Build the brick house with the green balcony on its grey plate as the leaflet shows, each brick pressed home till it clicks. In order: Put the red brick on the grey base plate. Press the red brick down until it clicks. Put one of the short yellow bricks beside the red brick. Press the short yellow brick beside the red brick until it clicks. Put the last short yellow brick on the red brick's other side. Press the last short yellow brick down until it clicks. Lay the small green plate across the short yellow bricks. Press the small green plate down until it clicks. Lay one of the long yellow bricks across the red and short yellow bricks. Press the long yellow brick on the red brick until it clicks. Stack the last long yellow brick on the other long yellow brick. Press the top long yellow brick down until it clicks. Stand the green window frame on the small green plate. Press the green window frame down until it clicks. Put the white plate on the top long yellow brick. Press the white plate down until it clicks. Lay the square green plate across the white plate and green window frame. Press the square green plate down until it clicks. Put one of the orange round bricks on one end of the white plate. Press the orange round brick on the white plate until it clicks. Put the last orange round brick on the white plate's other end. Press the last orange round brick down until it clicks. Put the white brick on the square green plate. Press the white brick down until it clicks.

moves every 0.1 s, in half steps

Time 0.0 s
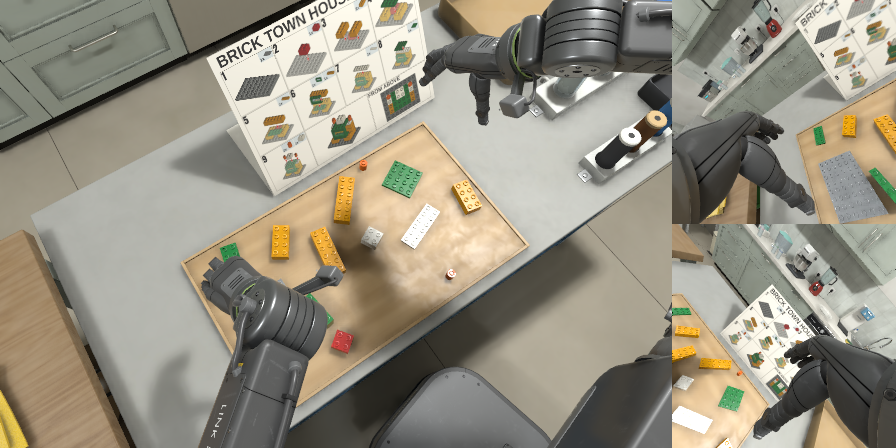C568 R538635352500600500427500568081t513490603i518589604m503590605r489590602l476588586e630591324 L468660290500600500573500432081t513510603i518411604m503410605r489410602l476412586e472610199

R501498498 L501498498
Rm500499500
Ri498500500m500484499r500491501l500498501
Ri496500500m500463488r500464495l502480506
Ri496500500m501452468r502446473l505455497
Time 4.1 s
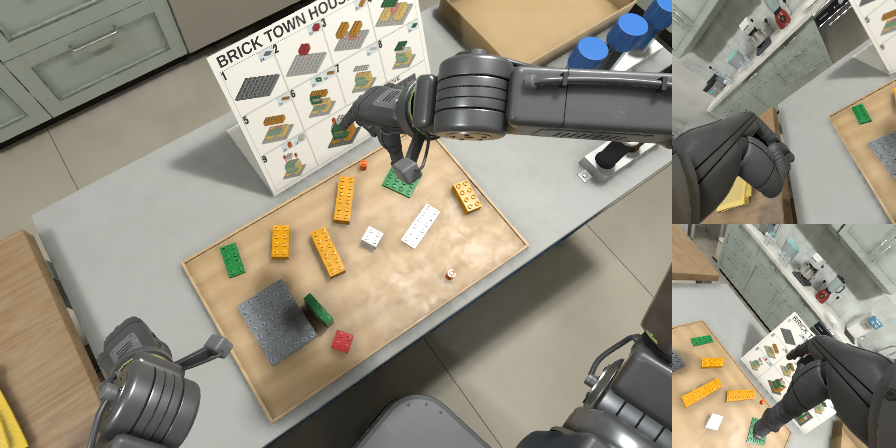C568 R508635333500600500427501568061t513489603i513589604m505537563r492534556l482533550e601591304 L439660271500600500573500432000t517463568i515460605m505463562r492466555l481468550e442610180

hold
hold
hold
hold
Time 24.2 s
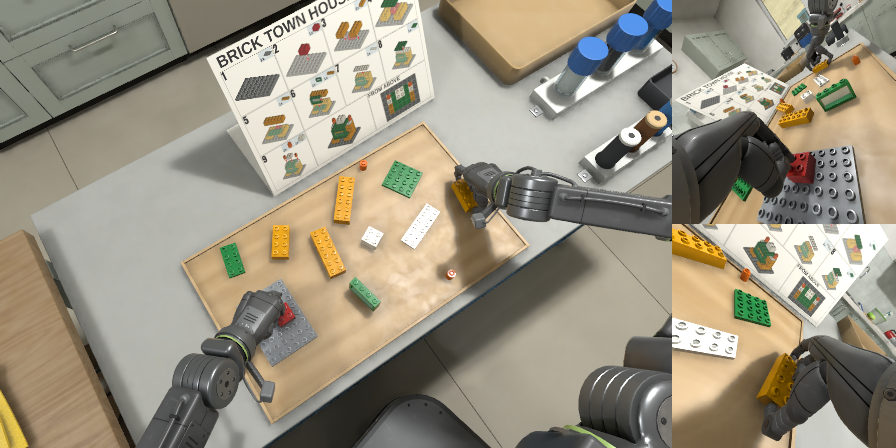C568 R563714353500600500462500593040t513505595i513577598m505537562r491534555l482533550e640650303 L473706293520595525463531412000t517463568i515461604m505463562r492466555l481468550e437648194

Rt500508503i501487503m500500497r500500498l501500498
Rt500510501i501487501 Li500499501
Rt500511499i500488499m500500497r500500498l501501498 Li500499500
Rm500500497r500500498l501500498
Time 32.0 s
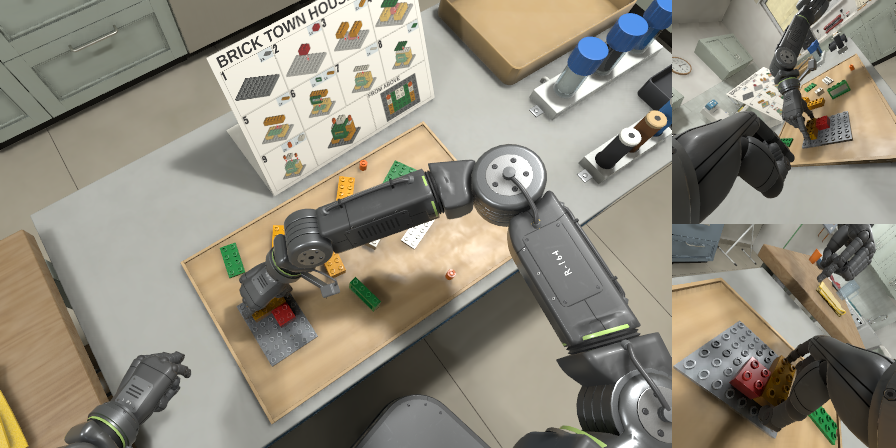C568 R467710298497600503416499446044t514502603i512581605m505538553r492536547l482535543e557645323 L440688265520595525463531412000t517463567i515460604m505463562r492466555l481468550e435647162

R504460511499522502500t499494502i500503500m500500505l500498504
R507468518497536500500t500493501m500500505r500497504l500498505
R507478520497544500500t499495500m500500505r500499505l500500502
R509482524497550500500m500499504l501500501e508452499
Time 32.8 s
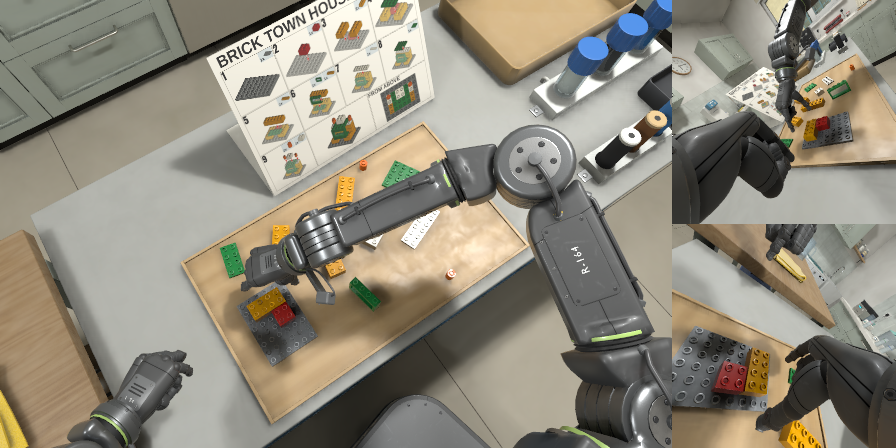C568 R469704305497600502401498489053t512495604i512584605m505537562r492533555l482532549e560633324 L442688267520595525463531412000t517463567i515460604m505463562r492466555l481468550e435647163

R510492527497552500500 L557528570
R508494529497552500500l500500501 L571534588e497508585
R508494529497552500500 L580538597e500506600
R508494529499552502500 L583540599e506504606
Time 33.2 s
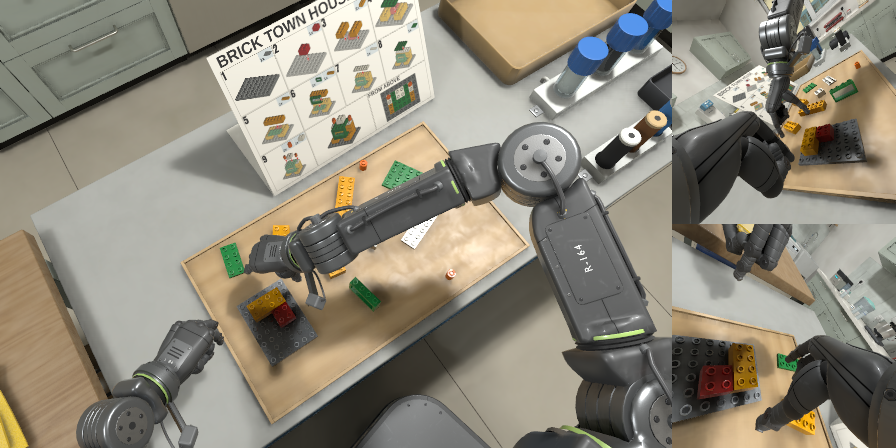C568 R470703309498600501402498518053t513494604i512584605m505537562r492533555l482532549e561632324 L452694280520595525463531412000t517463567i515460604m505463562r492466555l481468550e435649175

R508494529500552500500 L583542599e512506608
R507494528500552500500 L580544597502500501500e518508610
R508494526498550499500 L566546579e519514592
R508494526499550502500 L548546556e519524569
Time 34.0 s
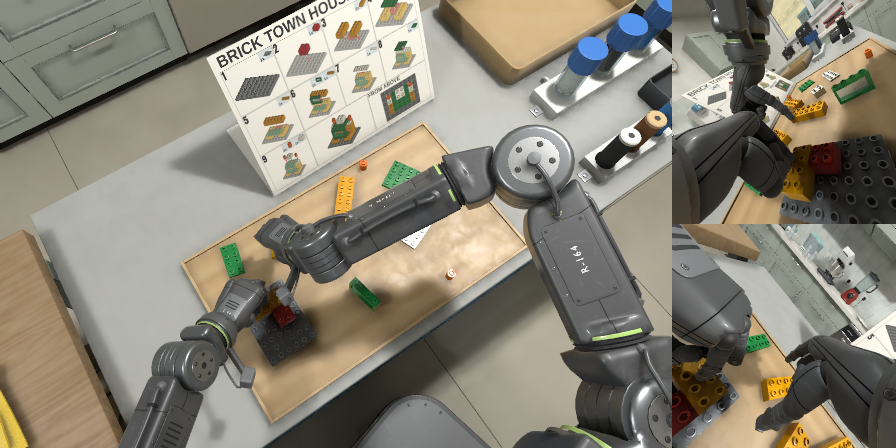C568 R472702319499600501426498567053t513494604i512584605m505537562r492533555l482532549e559633323 L466705298520595525463531412000t517463567i515460604m505463562r492466555l481468550e438652196

R507494528500552500500e474498491 L501502498
R507494528498552499500e473496490
R507494528498550499500e473496490
R508494526498550499500e471496488
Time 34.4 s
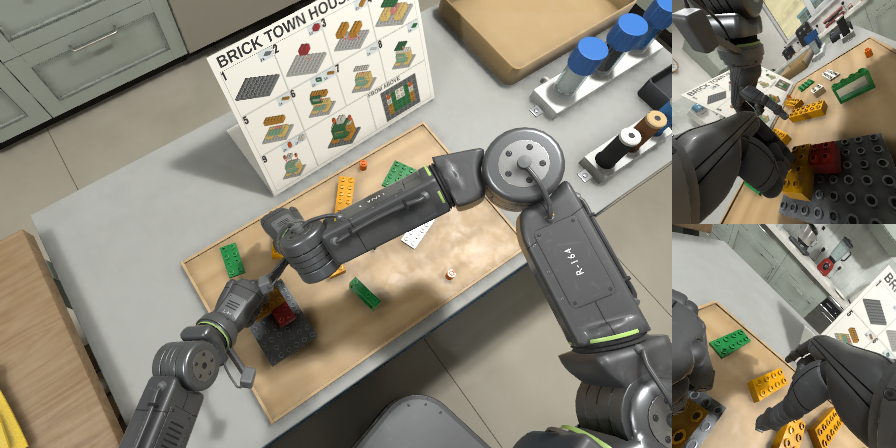C568 R473701323499600500448500585053t513494604i512584605m505537562r492533555l482532549e556632322 L466706298520595525463531412000t517463567i515460604m505463562r492466555l481468550e438652196

R508496526500550500500e469484485
R508496526500552500500e462468477
R510494527501552498500e458466473
R510492527501552498500e459466472
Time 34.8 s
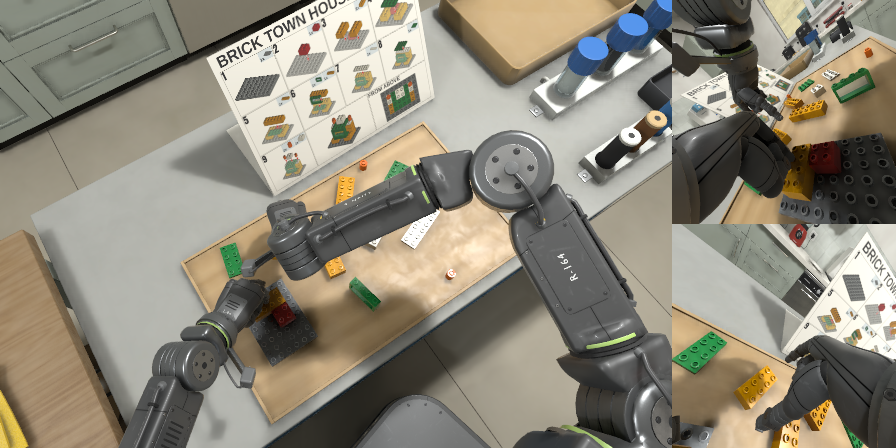C568 R474701328500600500474500596053t513494604i512584605m505537562r492533555l482532549e551629319 L466706298520595525463531412000t517463567i515460604m505463562r492466555l481468550e438652196

R508492529501552498500e459474472
R508494526500548500500e459478472
R506494519500536500500
hold
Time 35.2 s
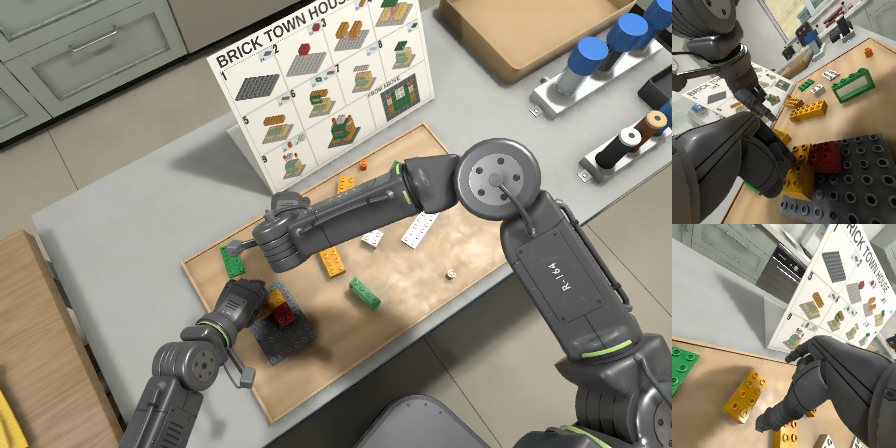C568 R475700332500600500498500600053t513494604i512584605m505537562r492533555l482532549e545625315 L466706298520595525463531412000t517463567i515460604m505463562r492466555l481468550e438652196

hold
hold
hold
L501508498
L501516498
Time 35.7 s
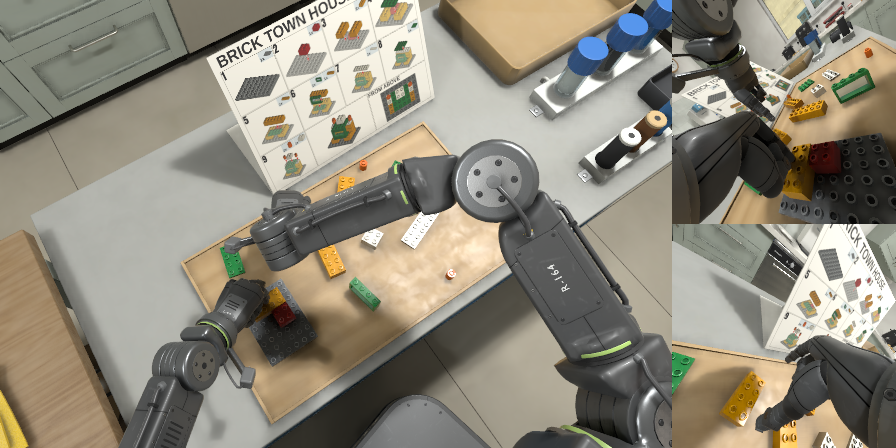C568 R475700332500600500500500600053t513494604i512584605m505537562r492533555l482532549e545624315 L466706298520595525463531412000t517463567i515460604m505463562r492466555l481468550e438652196

L500528497
L501532496
L500534493i499497501
L500542493
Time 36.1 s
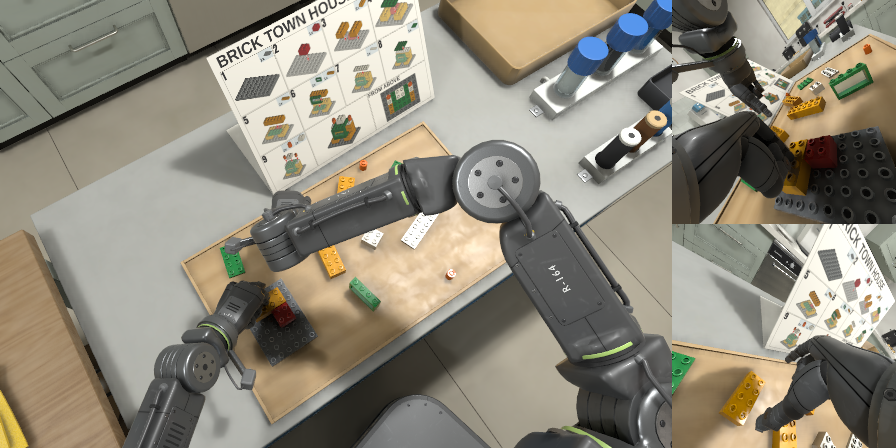C568 R475699332500600500500500600053t513494604i512584605m505537562r492533555l482532549e545624315 L466709297520594526463532413000t517463567i515459605m505463562r492466555l481468550e439655196

L499542494i499498501
hold
L500532500
L502522504i500503499
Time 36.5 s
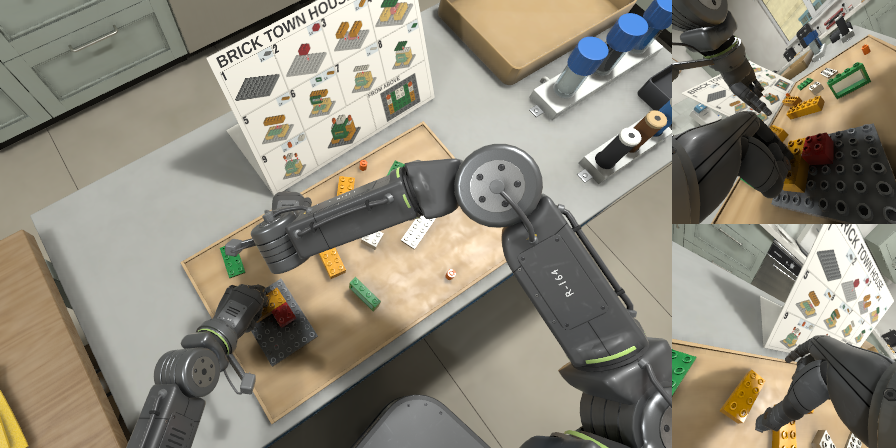C568 R475699331500600500500500600053t513494604i512584605m505537562r492533555l482532549e544625314 L466709296521594527463533413000t517463567i514457605m505463562r492466555l481468550e439657195

L504512505i501504499
L502502507i501504499
L504490505i501504499
L503480502
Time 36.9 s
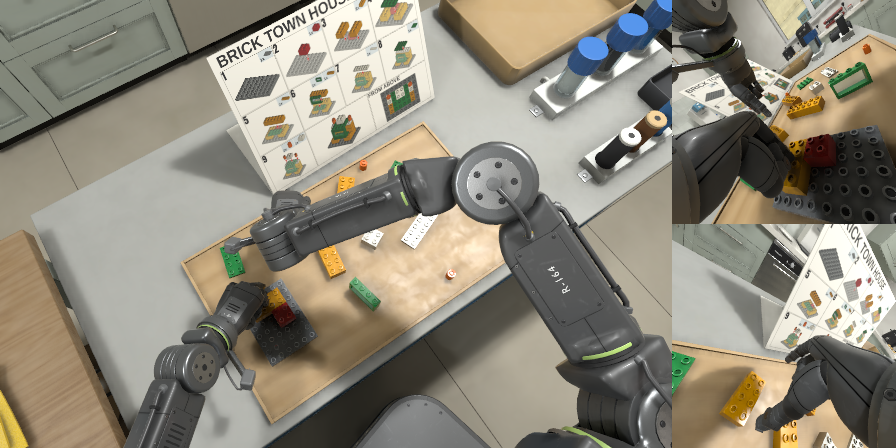C568 R475700332500600500500500600053t513494604i512584605m505537562r492533555l482532549e544625314 L466709298521595525463532413000t517463567i515461604m505463562r492466555l481468550e439656196

L503480500
L504482498i499499500
Li499498501
hold
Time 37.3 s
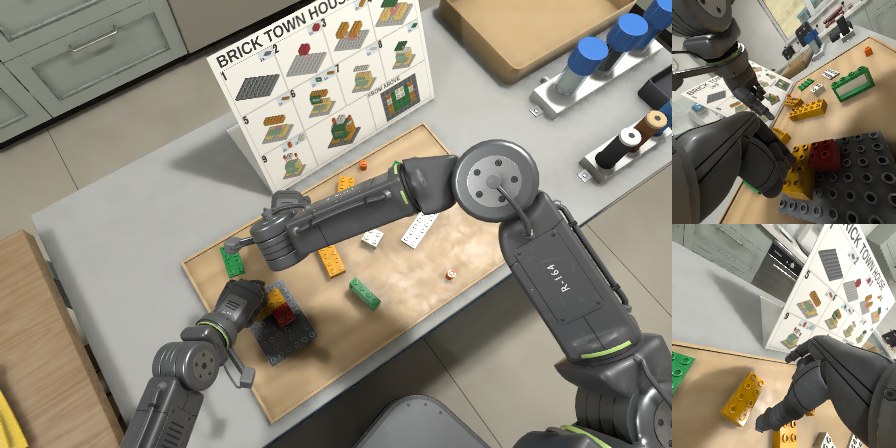C568 R475700332500600500500500600053t513494604i512584605m505537562r492533555l482532549e545624315 L466707298520595525463531412000t517463567i515462604m505463562r492466555l481468550e438654196

hold
hold
R501500498 L492476484e494480488
R500500497 L481454468e488472469
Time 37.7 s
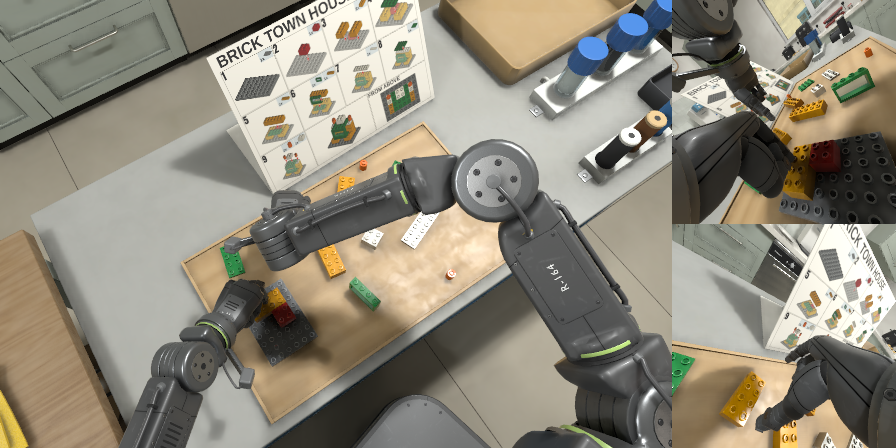C568 R475700332500600500500500600053t513494604i512584605m505537562r492533555l482532549e545624315 L465705297520595525463531412000t517463567i514460605m505463562r492466555l481468550e438653196

R491508486 L459440442e482470437
R479516474 L441442421
R479528474 L426446405
R486536482 L420452396
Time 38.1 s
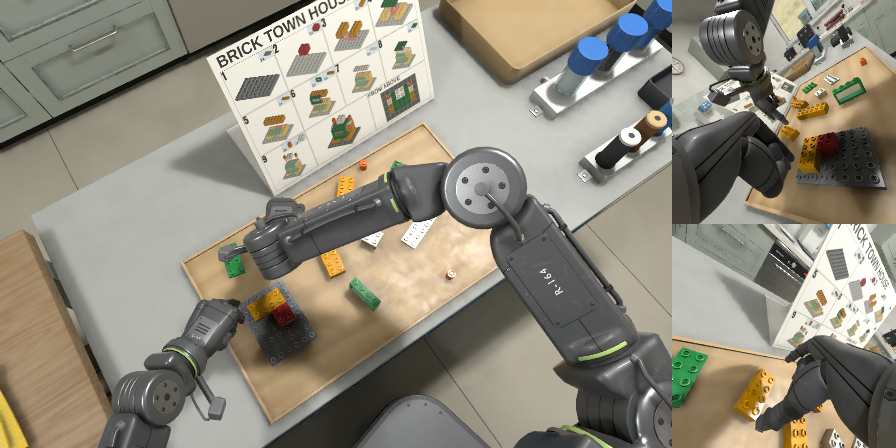C568 R472703329500600500500500600053t513494604i512584605m505537562r492533555l482532549e542626313 L456696285520595525463531412000t517463567i514460605m505463562r492466555l481468550e435649184

R496532492 L420454393e494492394
R501524498 L423456395
L432460410
L446466425
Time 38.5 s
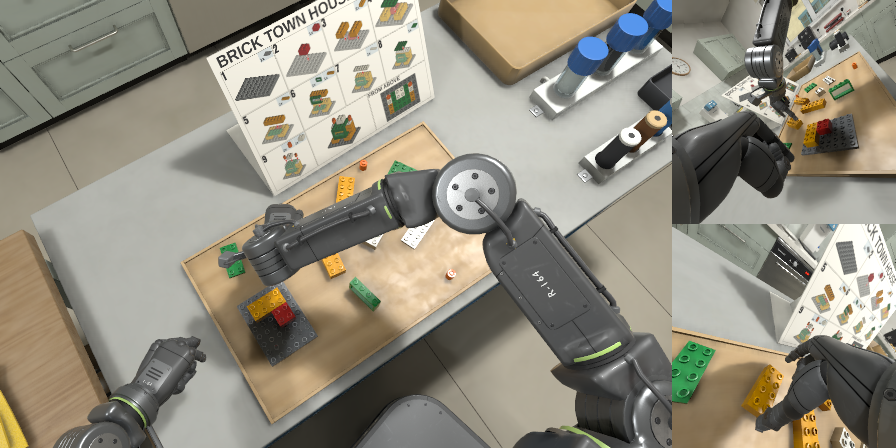C568 R472706328500600500500500600053t513494604i512584605m505537562r492533555l482532549e540629313 L444689270520595526463531412000t517463567i514460605m505463562r492466555l481468550e435648167

R503502500 L466478452
hold
hold
hold
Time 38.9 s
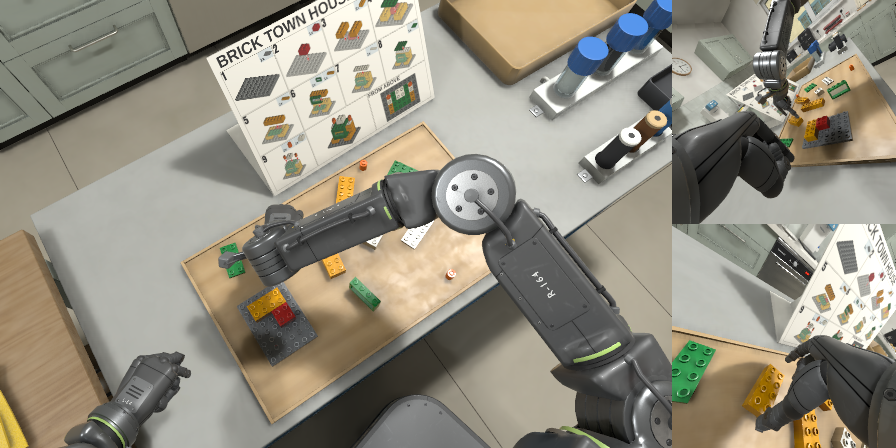C568 R472707329500600500500500600053t513494604i512584605m505537562r492533555l482532549e540629313 L440687265520595525463531412000t517463567i514460605m505463562r492466555l481468550e435648162

hold
R503512500
R501524498
R503536500
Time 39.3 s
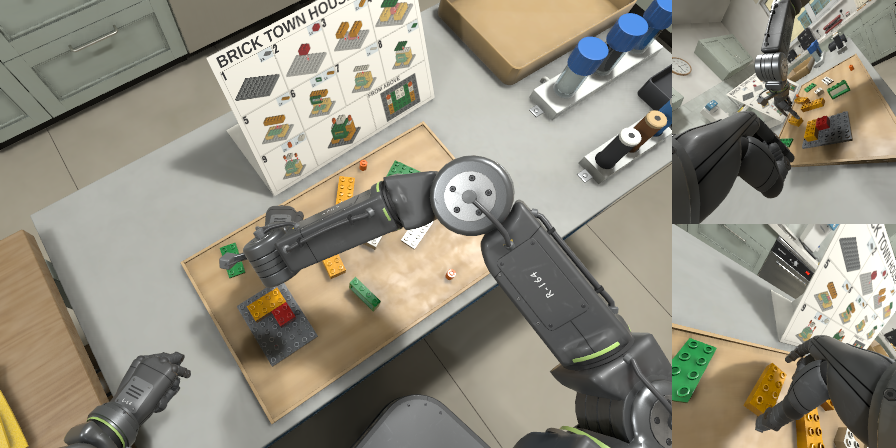C568 R472709329500600500500500600053t513494604i512584605m505537562r492533555l482532549e540630313 L440687265520595525463531412000t517463567i514460605m505463562r492466555l481468550e435648162

R503536500t500503500i500497499e486520495
R503530500t500506496i500494496
R503520500i500494495
R503512500t500505494i500495494
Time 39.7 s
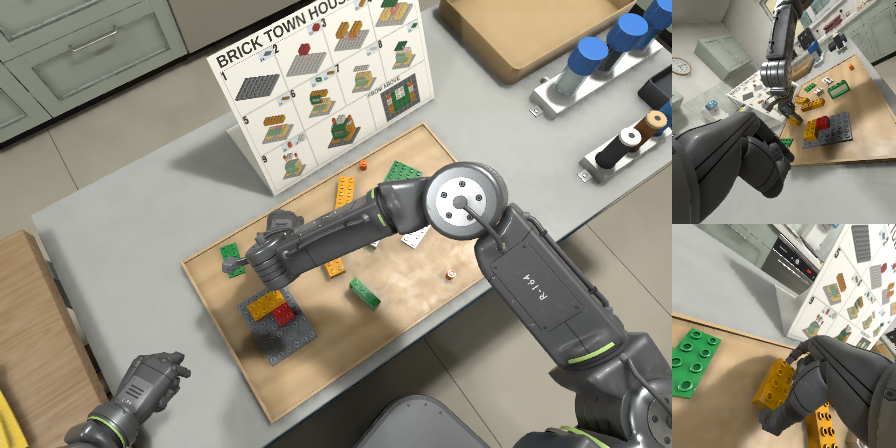C568 R472714328500600500500500600044t513501601i512577601m505537562r492533555l482532549e538632312 L440687265520595525463531412000t517463567i514460605m505463562r492466555l481468550e435648162

Rt500505493i500496494
Rt500506493i500496494
Rt500504500i500498501
Rt500506503i501493503m500500498r500501498l500501499
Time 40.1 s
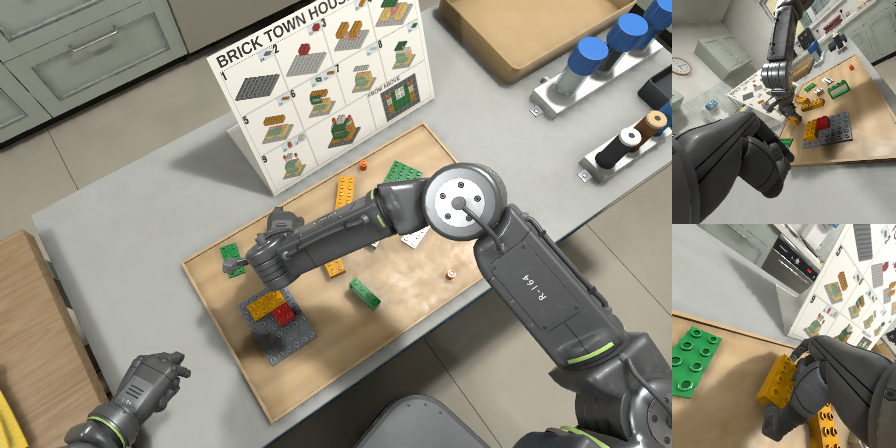C568 R472714329500600500500500600041t513504596i512577597m505537562r492533555l482532549e538633312 L440687265520595525463531412000t517463567i514460605m505463562r492466555l481468550e435648162

Rt500509503i501487503m500500497r500500497l501500498
Rt500510501
R503496500t500511499i501488499m500500497r500500498l501500498
R504486498500498500500m500500497r500500498l500500498
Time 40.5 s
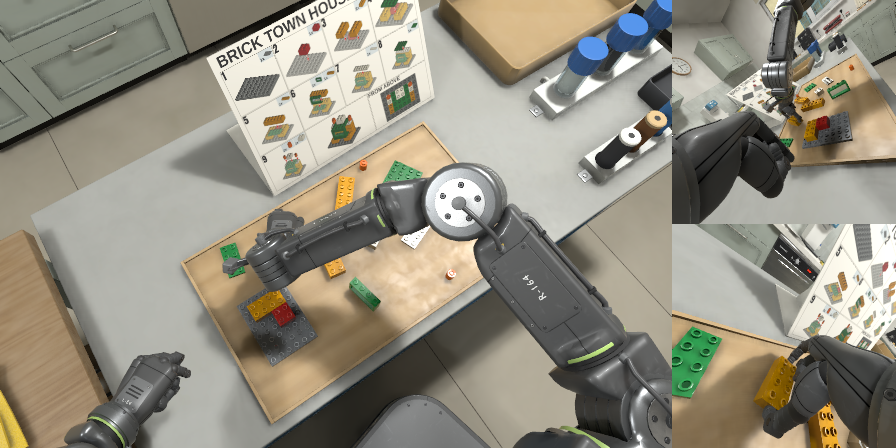C568 R472714329500600500500500600040t513504598i513575599m505537559r492534552l483533547e538633312 L440687265520595525463531412000t517463567i514460605m505463562r492466555l481468550e435648162

R504472495500494500500r500500498
R504466488500480500500m500500497r500500498l500500498
R504466481500466500500
R505470474500454500500m500500498r500500498l500501498
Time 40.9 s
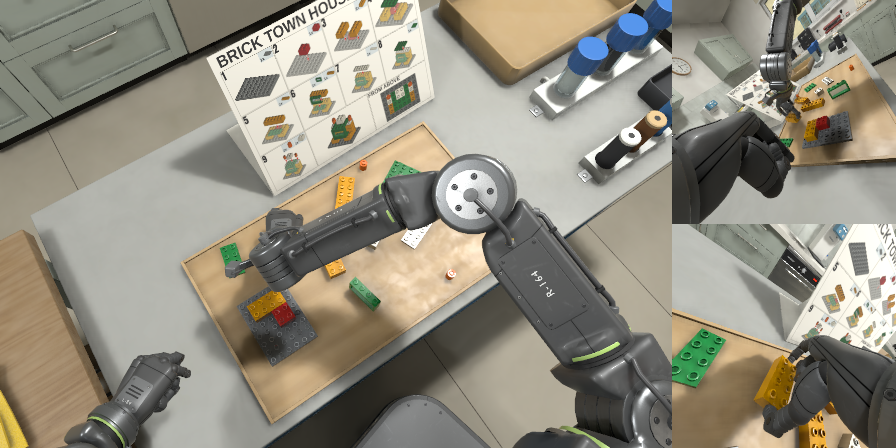C568 R472709327500600500488500599039t513504598i513575599m505537555r492534550l482533545e541630313 L440687265520595525463531412000t517463567i514460605m505463562r492466555l481468550e435648162

R505474469500450500500m500500498r500500498e530472513
R505478466500448500500e530476513
R506482462500448500500e532490517
R505486459500448500500m500501499r499501499l500501499e539502521
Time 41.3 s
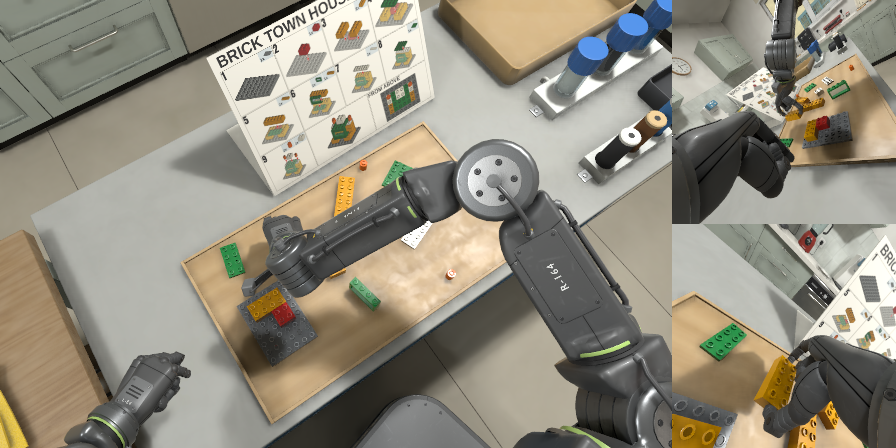C568 R472706321500600501461500592039t513504598i513575599m505537554r492534549l482534544e546626316 L440687265520595525463531412000t517463567i514460605m505463562r492466555l481468550e435647162

R507488460499448502500
R507488460499446502500
R507488460500446500500
R505490459500446500500t501510499r500501499
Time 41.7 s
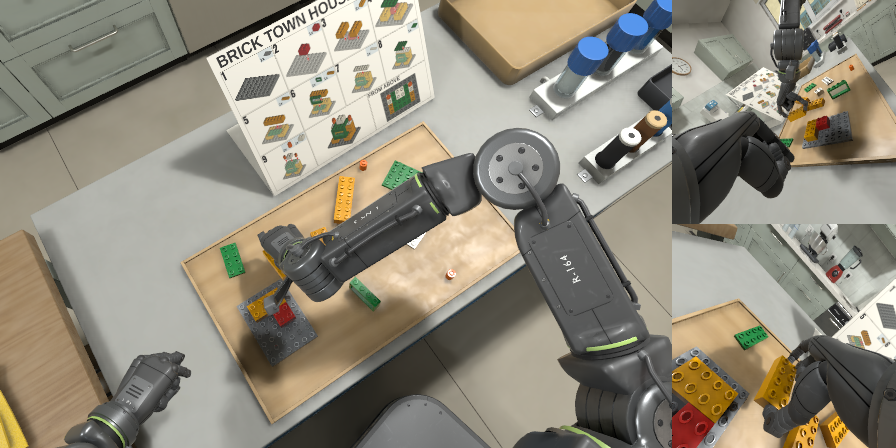C568 R473704315500600501436500577040t513504598i513575599m505538553r491534548l482535543e552626319 L441687265520595525463531412000t517463567i514460605m505463562r492466555l481468550e435648162

R505490459500448500500
R505490459498448499500e521488506
R505490459497448500500e519488504
R505490459499448502500e520496507
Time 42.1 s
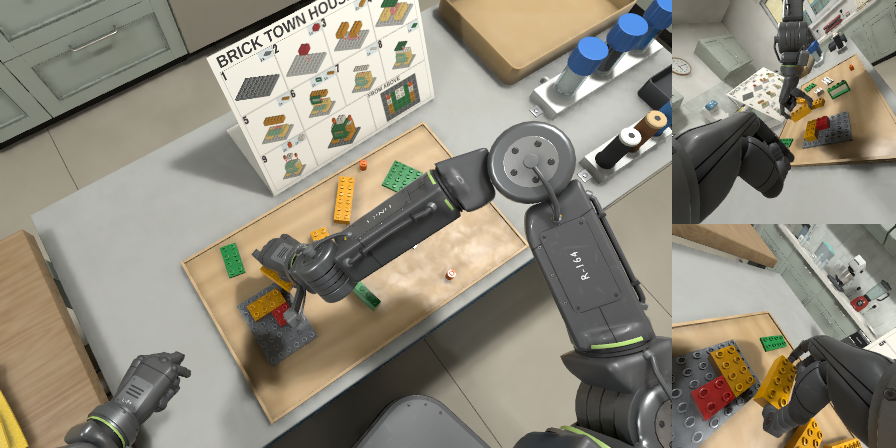C568 R473703309500600500417500556040t513504598i513575599m505538553r491535547l482535543e556624320 L440687265520595525463531412000t517463567i514460605m505463562r492466555l481468550e435648162

R505492459500448500500e523512512
R505490459500448500500
R505492459500448500500
R504490461499448502500
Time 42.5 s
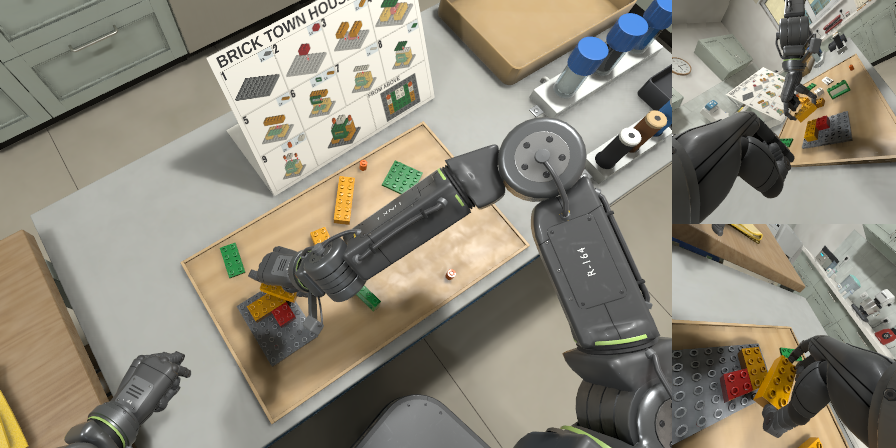C568 R474702302500600501405500530040t513504598i513575599m505538553r491535547l482535543e559625321 L441687265520595525463531412000t517463567i514460605m505463562r492466555l481468550e435648162

R505490459499448502500
R505490459500448500500
R505492459500448500500e501494498
R505492459500448500500e502504501
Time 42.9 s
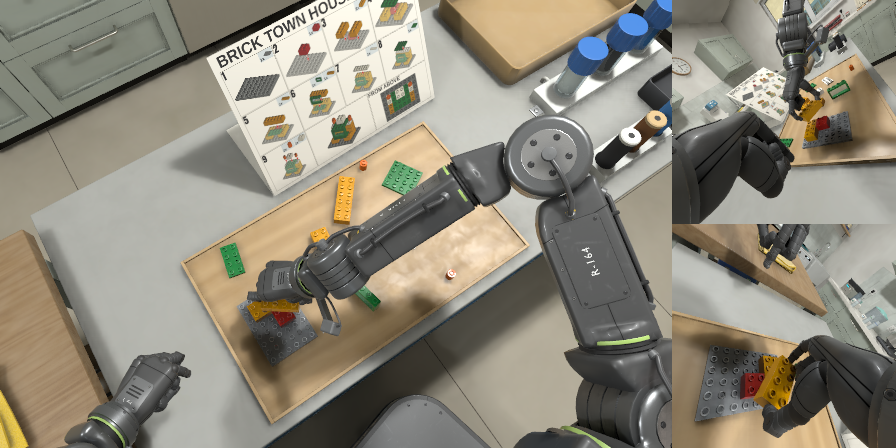C568 R474701296500600501400500502040t513504598i513575599m505538553r491535547l482535543e560624321 L441687265520595525463531412000t517463567i514460605m505463562r492466555l481468550e435648162

R505492459499448502500
R505494459497446500500
R505496459500446500500
R505500459500446500500
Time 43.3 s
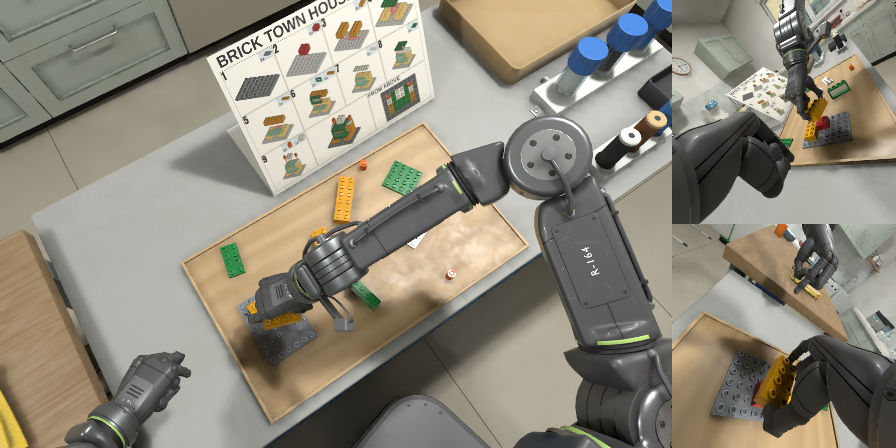C568 R475700290500600500404500473040t513504598i513575599m505538553r491535547l482535543e560624322 L441687265520595525463531412000t517463567i514460605m505463562r492466555l481468550e435648162

R504506461500448500500
R505516466500450500500
R505524474499456502500
R505528484499470502500
